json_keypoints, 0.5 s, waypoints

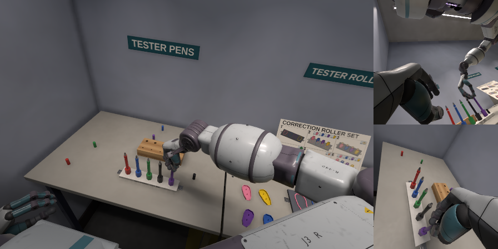R 571 -178 983, -8 -8 -99, 67 73 -11, 1, tips 22 47 152, 34 66 154, 9 71 154. L 293 177 965, 78 -57 -26, -22 15 -96, 30, tips 22 -33 154, 30 -83 155, 6 -84 154. Base. Camera 74 -304 1598, 79 13 -60, 23 -97 8
{"right": {"points": [580.9, -168.7, 1102.3, 564.1, -186.0, 984.2, 578.3, -170.4, 981.8], "thumb": [21.7, 46.7, 152.4], "index": [33.7, 65.8, 154.2], "middle": [9.2, 70.9, 154.3]}, "left": {"points": [199.3, 245.6, 997.0, 287.2, 180.8, 941.5, 297.9, 173.3, 989.4], "thumb": [21.6, -33.2, 153.7], "index": [29.6, -82.9, 154.5], "middle": [6.0, -83.5, 154.4]}, "base": [0.0, 0.0, 0.000]}

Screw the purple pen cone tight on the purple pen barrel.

{"right": {"points": [583.6, -173.9, 1103.0, 560.7, -176.2, 984.8, 580.5, -174.5, 982.6], "thumb": [23.1, 60.4, 147.6], "index": [32.1, 59.8, 152.0], "middle": [8.5, 61.7, 150.1]}, "left": {"points": [199.3, 245.6, 997.6, 287.3, 180.8, 942.1, 297.9, 173.2, 990.2], "thumb": [21.8, -33.2, 153.7], "index": [29.6, -83.2, 154.2], "middle": [5.6, -83.5, 154.4]}, "base": [0.0, -0.2, 0.000]}
